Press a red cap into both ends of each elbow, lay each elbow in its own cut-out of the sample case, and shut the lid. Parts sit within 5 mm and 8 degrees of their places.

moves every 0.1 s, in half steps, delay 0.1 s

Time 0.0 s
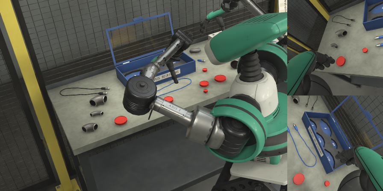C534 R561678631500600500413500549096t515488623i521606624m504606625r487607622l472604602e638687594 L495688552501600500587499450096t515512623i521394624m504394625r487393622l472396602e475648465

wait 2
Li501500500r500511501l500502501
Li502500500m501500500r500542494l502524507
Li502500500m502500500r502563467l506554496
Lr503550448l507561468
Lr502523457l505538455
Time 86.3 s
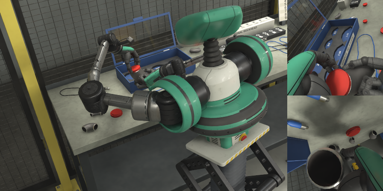C534 R469714614434498575447571455045t523522623i525583625m507582626r490543555l478542550e587694622 L463701608520597490461499408056t515485625i524415626m506413625r490460566l479461559e429674511

Lt500495500i499503500m500504500
Lt501483497i499510499m500510498r500500497l500500498
Lt502471493i499516498m500516497
Lt502469491i499517498m500516496r500500497l500500497
Lt502467491i498518498m500518497r500500497
Ll501499498
L501496498i498518498r500500497l501499498
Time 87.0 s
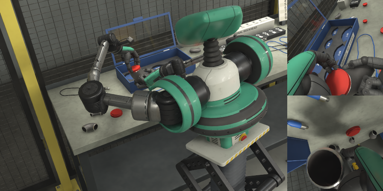C534 R469714614434498575447571455045t523522623i525583625m507582626r490543555l478542550e587695622 L463701608520597490461499408052t515483624i524417625m506415625r491460562l479460556e429674511

L500492500r500500497l500499498
L498488499e500488500
L498486499r499499497l500500498
L498486499
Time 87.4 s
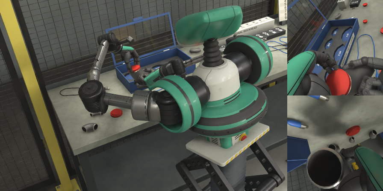C534 R469713613434497575446571455045t523522623i525583625m507582626r490543555l478542550e587694623 L463701608520597490461499408052t515484625i524417625m506416625r491460559l479459554e429673511

Ll500499498
hold
Lr500499499l500499498
hold
L500490500t501483497i499509499m500509498l500500499
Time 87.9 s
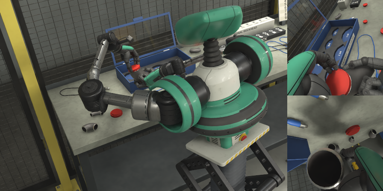C534 R469713613434497575446571455046t523522623i525582625m506582626r490543555l478542550e587694623 L463700608520597490461499408052t515484625i524417625m506415626r490458556l478458551e429673511

Lt500499500i500500501m500501500r500501501l500500501
Lt500501500i500499500m500499500
Lt500501500i500498500m500498500
Lt500509500i500495500m500494500r500500502l500500501
Lt500513500i499491500m500491500l501502504
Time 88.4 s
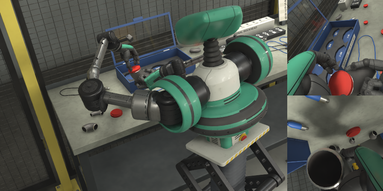C534 R469714613434498575447571455045t523522623i525582625m507582626r490543555l478542550e587695622 L462699609520597491461499408055t515485625i525416626m506414626r490459557l478458552e429672511

Lt500510500i499494500m500494500r500500504
Li499498500m500499500r500501504l501503504
L501498498i500502500m500503500l501501503
Lr500500502
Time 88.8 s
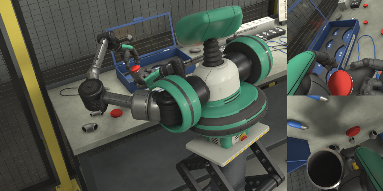C534 R469714613434498575447571455045t523522623i525582625m507582626r490543555l478542550e587695622 L462699609520597491461499408073t515496625i524409626m506407626r490459561l479461556e429672511

L498492499r500500502l500500502
L497484497r500500502
R508496507497502500500 L491476492502496501500r500500502l500500502
R523496520493506502500 L484470481502490504500r500500502
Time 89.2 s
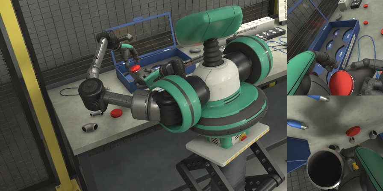C534 R469714613434498575447571455045t523522623i525582625m507582626r490543555l478542550e587695622 L462697609520597490461499408071t515496625i524411626m506410626r490460564l479461559e429672511

R545498539485512505500 L476476463502480507500
R568500559477518509500 L472490444501472511500
R583498575471522509500 L469506431501468511500
R590498580470522511500 L468514427501466511500
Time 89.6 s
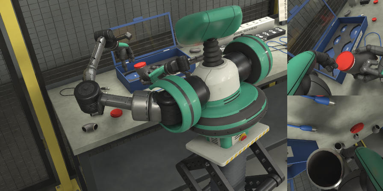C534 R481715624441505581438562452045t523522623i525582625m507582626r490543555l478542550e604692620 L456694600515599495477498403071t515496625i524411626m506410626r490460566l479461560e425670498

R590500583468524512500 L468518427501464511500e489494411
R591500584468524512500 L468520427500464513500e495494414
R591498584468524509500 L466520429500466513500e501496422
R590496586468524509500 L468518430500466513500
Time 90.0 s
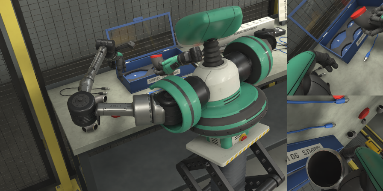C534 R499716639453518586427547451045t523522623i525582625m507582626r490543555l478542550e620686614 L449698587509600498500498400071t515496625i524411626m506410626r490460566l479461560e424669483

R588498584470524511500 L473514440501470511500
R591500584470526511500 L481512455501478508500
R590498586470526511500 L488508474499488504500
R590498588468524509500i498480497m499481495
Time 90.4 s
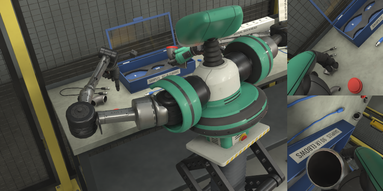C534 R519716657466535588415529456046t523522623i525582625m507582626r490543555l478542550e634677605 L443701574501600501522501402071t515496625i524411626m506410626r490460566l479461560e425670469

R590500588468524509500
R591498587468524512500
R593498585468526512500
R593496585470526511500
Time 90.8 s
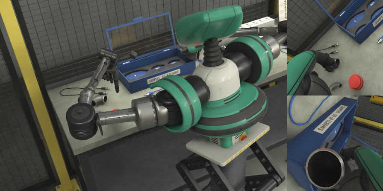C534 R539718676478552582406512467046t523522623i525582625m506582626r490543555l478542550e639672599 L442702573500600500524500403071t515496625i524411626m506410626r490460566l479461560e425670469

R591496584470524511500
R593498585468524512500
R593504575467524511500
R593508557467526511500
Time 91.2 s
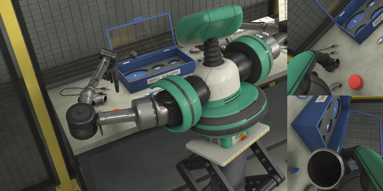C534 R562719696487571569401496485046t522522623i525582625m506582626r490543555l478542550e638673601 L442701573500600500524500403071t515496625i524411626m506410626r490460566l479461560e425670469

R582518515470524511500
R560528462477520509500e530486465
R533540422485512505500e540482450
R509546410e536480449 L500498494
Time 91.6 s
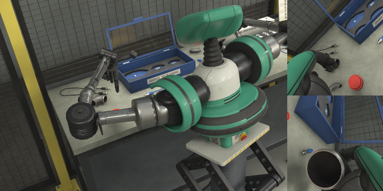C534 R577724697490582557401487501046t522521623i525582625m506582626r490543555l478542550e640672598 L443702573500600500523500403071t515496625i524411626m506410626r490460566l479461560e425670469

R497552424
R496566449498500499500
R498558477
R499546492
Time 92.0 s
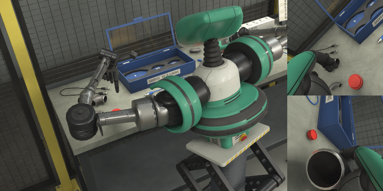C534 R577736682491583555401486504046t522521623i525582625m506582626r490543555l478542550e646669591 L442701573500600500523500403071t515496625i524411626m506410626r490460566l479461560e425670468

R500526497
R500512497
R501504496
hold
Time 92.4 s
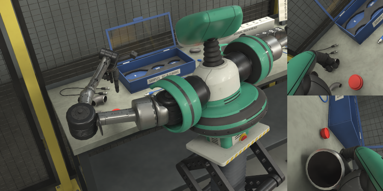C534 R577743682491583555401486504046t522521623i525582625m506582626r490543555l478542550e645671592 L442701573500600500523500403071t515496625i524411626m506410626r490460566l479461560e425670469

hold
hold
hold
R500506497t496525493i498485499m500486497 L489498491500496500500t500498500i500501500m500503500
Rt498509498i499495500m500495499 L477498480500494500500t500493500i500506500m500508500
